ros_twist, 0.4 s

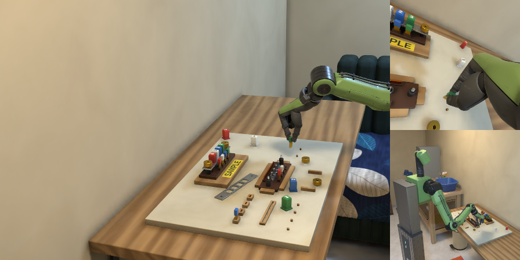R 469 -353 914, -2 -1 -100, 74 -68 -1, 0, tips 16 33 125, 16 52 126, 6 43 69, -10 41 61. Base. Camera 611 1151 1491, 10 -93 -34, -100 -9 -5

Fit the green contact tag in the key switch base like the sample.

twist: {linear: {x: 0.045, y: 0.173, z: 0.017}, angular: {x: 0.07, y: 0.03, z: 0.64}}
gripper: {position: 0.000}
thumb: {thumb_x: 0.000, thumb_y: 0.000, thumb_z: 0.000}
index: {index_x: 0.000, index_y: 0.000, index_z: 0.000}
middle: {middle_x: 0.000, middle_y: 0.000, middle_z: 0.000}
ring: {ring_x: 0.000, ring_y: 0.000, ring_z: 0.000}
cmd_vel: {linear: {x: 0.000, y: 0.000}, angular: {z: 0.000}}
